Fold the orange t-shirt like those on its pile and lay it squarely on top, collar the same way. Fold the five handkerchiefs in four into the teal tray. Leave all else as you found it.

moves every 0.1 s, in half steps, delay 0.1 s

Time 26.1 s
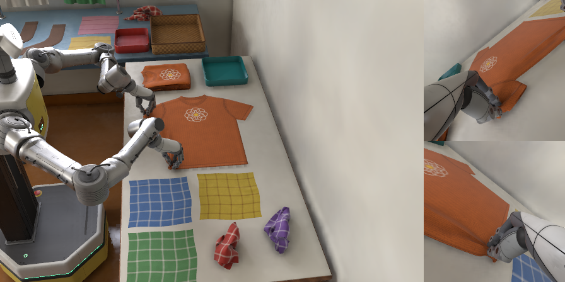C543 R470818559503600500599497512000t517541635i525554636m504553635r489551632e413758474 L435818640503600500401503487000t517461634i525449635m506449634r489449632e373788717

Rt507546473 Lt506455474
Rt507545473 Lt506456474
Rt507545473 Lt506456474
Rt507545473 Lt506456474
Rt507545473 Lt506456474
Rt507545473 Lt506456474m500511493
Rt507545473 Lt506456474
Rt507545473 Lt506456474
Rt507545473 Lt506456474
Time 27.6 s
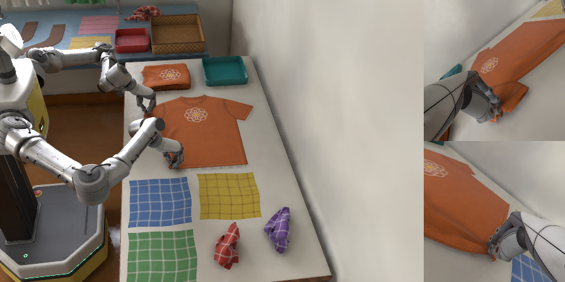C543 R471817559502600500599498513000t517543634i526554636m503552634r489550631e413757474 L436815641503600500401503487000t517458633i525448635m506452633r489449632e374787717

R506476501t506544473 L514454502t506457475
R506476501500500502500t506544473 L516456502500500502500t506457475
R506476503t506544473 L518458502t506457475
R508476503498500502500t506544473 L520458502t506457475
R508478501t506544473 L520458502500500500500t506457475
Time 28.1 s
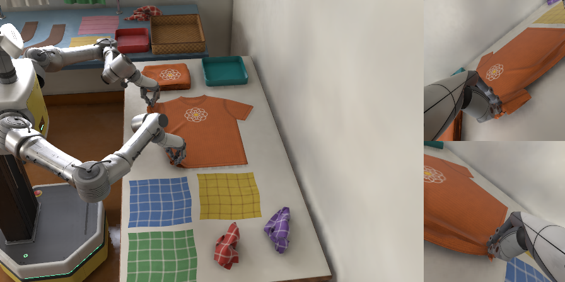C543 R473811560501600500599499513000t517544634i526555636m503552634r489550631e414754475 L441804641501600501401501487000t517458633i526448635m506453633r489449632e379780716

R508478501t506544473 L521460504t506457474i491526485
R510478501t506544473 L523460503500500500500t506457474
R510478503t506544473 L523460503t506457474
R510480503t506544473 L525460503t506458475
R512480503t506544473 L527462503t506458475e515472492
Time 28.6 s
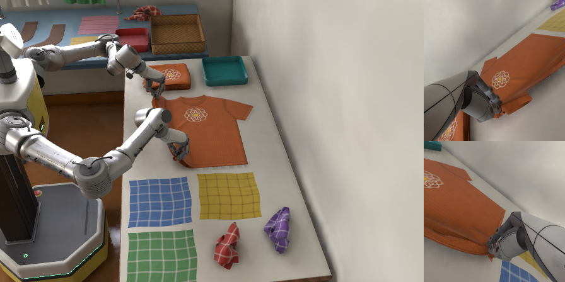C543 R476805560500600500599500513000t517544634i526555636m503552634r489550631e415751477 L449792642500600500401500487000t517457633i526447635m506452633r489449632e384772713

R512478503t506544473 L527462503t506458475
R512478503t506544473 L529462505t506458475
R513480504t506544473 L529464505t506458475
R513482504t506544473 L529466503t506458475
R514482502t506544473 L531466502t506458475
